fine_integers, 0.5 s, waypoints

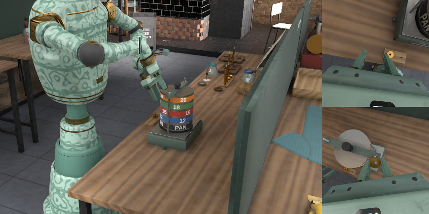R 481 -15 306, 43 26 -86, 50 -87 -1, 29. L 315 312 103, 49 0 -87, -1 -100 -1, 49. Base. Camera 1080 -1500 888, -35 85 -39, 92 39 2
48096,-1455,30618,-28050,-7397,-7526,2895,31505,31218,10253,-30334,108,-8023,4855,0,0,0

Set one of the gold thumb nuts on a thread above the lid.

50107,-91,29637,-28048,-7393,-7529,0,31495,31226,10253,-30334,107,-8024,4855,1,6,0
